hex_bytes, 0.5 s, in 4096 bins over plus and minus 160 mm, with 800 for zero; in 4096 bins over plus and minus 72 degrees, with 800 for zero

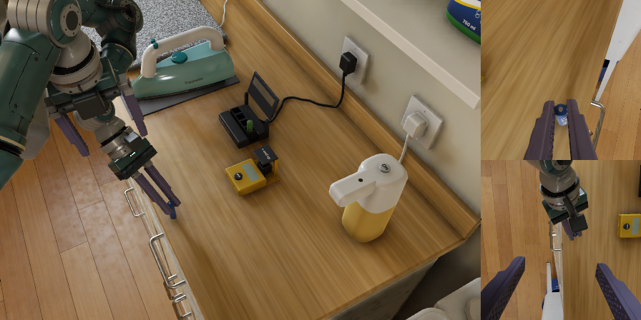R -202 491 440, 5 99 11, 93 -9 35, 80. L -151 727 473, 55 72 -42, -60 0 -80, 12. Camera 774, -1 78 63, 100 2 0

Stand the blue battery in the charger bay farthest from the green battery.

80080080080080080000095E52F5B69128026DBFFF
